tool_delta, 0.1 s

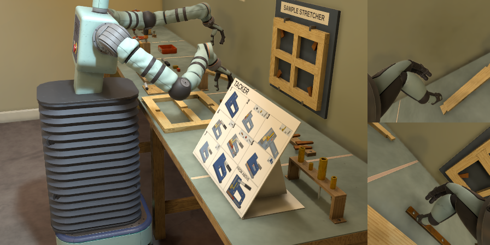R 180 621 1955, 0 100 1, 95 0 31, 42, tips 13 12 104, 18 66 105, 3 67 105. L 181 510 2407, 0 100 1, -82 0 -57, 46, tips 13 -10 104, 18 -69 105, 3 -69 105. Base. Camera 693, 0 37 93, 100 0 0

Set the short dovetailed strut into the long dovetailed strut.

R500500500t500500500i500500500m500500500 L500500549500500500501t500500500i500500500m500499500 B500500500
